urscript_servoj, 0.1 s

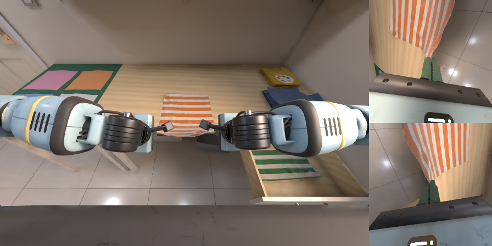R joints 111 42 -95 134 45 -85 5, 460 -129 908, 56 7 -82, 83 0 56, 2. L joints 117 39 -102 134 48 -83 10, 453 118 908, 55 -7 -83, -83 1 -55, 2. Torso joints 404. Base. Head 0 52. Camera 190 0 1303, 62 0 -78, 0 -100 0
servoj([1.9299, 0.7291, -1.6657, 2.3437, 0.7920, -1.4757, 0.0796]) # right
rq_move(251) # right
servoj([2.0401, 0.6740, -1.7754, 2.3457, 0.8324, -1.4438, 0.1662]) # left
rq_move(251) # left
set_torso([0.404])
set_base([0.000, 0.000, 0.0000])
set_head([-0.0004, 0.8992])

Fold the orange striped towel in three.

servoj([1.9625, 0.7316, -1.6278, 2.3530, 0.9007, -1.4947, 0.0658]) # right
rq_move(255) # right
servoj([2.0916, 0.6770, -1.7563, 2.3545, 0.9452, -1.4415, 0.1560]) # left
rq_move(255) # left
set_torso([0.402])
